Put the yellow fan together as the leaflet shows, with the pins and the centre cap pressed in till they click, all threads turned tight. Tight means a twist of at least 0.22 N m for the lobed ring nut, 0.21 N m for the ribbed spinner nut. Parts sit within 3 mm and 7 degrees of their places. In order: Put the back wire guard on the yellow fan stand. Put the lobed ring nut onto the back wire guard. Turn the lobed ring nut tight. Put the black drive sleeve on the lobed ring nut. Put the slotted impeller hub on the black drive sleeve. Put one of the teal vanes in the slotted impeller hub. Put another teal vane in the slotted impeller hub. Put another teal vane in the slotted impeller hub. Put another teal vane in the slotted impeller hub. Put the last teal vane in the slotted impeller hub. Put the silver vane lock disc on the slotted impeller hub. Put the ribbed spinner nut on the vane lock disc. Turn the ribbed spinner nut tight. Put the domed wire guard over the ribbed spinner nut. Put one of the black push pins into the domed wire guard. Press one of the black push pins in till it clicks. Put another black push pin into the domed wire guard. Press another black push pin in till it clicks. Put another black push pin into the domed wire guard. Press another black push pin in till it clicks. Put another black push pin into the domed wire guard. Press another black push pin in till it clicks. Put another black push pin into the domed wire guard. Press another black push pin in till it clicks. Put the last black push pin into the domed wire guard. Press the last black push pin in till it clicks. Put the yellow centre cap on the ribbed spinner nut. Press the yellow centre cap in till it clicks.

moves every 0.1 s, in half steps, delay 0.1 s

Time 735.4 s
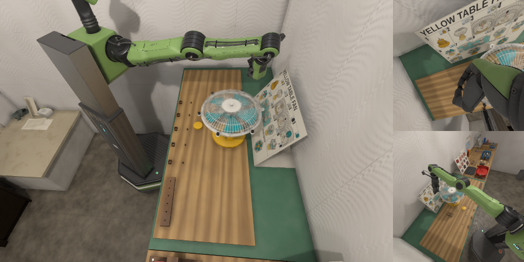C552 R551646449464545581531588465002t518534606i518557609m507545564r490542558e489608437

R498500499 B500500431
R499498497 B500500426
B500500423
R498500499 B500500421
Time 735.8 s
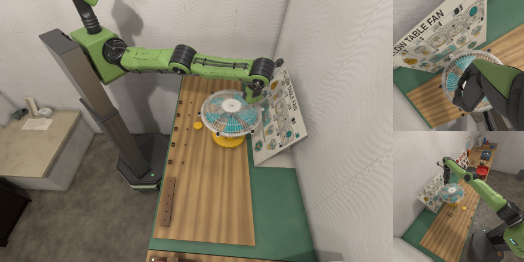C552 R544646417478545586524588460002t518534606i518557609m507545564r490542558e479609413

B500500421
B500500422
B500500427
R500498502 B500500432
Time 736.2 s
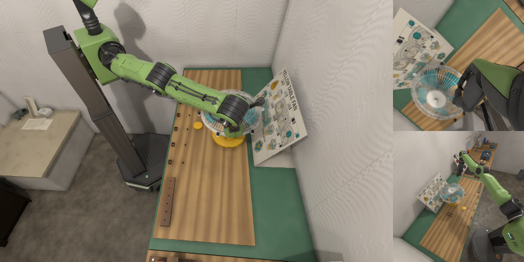C552 R523646373502545589513588455002t518534606i518557609m507545564r490542558e462609388

B500500439
B500500448
B500500458
R502500504 B500500468
